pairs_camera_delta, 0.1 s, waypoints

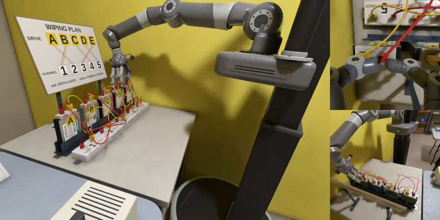R -258 -190 1067, 18 89 42, -32 46 -83, 7, tips 0 -19 159, 30 95 176, 0 11 160, -30 96 176. Base. Camera 454, 8 -92 -39

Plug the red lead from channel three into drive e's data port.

position x=-1 y=+15 z=-1 rotation rx=-1.2 ry=+0.0 rz=+0.0 grip=-7 thumb thumb_x=+0 thumb_y=+22 thumb_z=-13 index index_x=+0 index_y=+0 index_z=+0 middle middle_x=+0 middle_y=-27 middle_z=-19 ring ring_x=+0 ring_y=+0 ring_z=+0 | base forward=+0 left=+0 turn_left=+0.0
